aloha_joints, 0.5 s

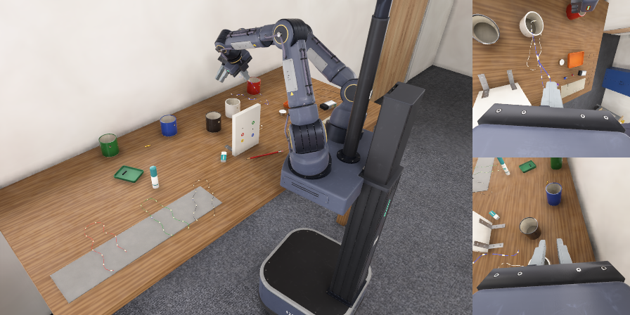R joints -6 63 -20 42 42 74 86, 691 -95 194, 12 66 -74, 98 -18 0, 22. L joints -50 44 -48 81 46 75 161, 492 -37 285, -6 -54 -84, -22 -81 54, 0. Torso joints 593. Base. Camera -404 1203 1011, 48 -63 -61, -79 -61 1
[-0.866, 0.762, -0.836, 1.407, 0.810, 1.303, 2.816, 0.00, -0.108, 1.100, -0.356, 0.730, 0.727, 1.290, 1.496, 0.20, 0.593, 0.000, 0.000, 0.000]

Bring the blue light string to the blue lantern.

[-0.867, 0.762, -0.835, 1.406, 0.810, 1.303, 2.817, 0.00, -0.108, 1.099, -0.356, 0.731, 0.727, 1.291, 1.495, 0.20, 0.593, 0.055, 0.116, 0.000]
